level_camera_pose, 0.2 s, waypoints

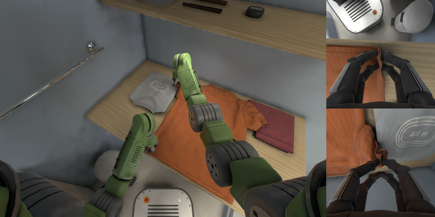R 109 628 673, 7 89 46, -89 -15 43, 0, tips 18 -7 147, 18 8 149, -18 5 148, -18 -4 148. L -75 725 264, 0 100 -1, -87 1 49, 0, tips 18 4 147, 18 -12 148, -18 -9 148, -18 7 148. Base. Head 0 54. Camera 747, 0 81 58, 100 0 0
R527657418507589546411485543000t500500500i500500500m500500500r500500500 L481681316500600499413501549000t500500500i500500500m500500500r500500500 B500500500 E500500

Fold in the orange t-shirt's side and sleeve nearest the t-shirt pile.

R527657419506588547411484542000t500537474i500449455m500451456r500549455 L481681316500600499413501549001t500466473i500551459m500551457r500451457
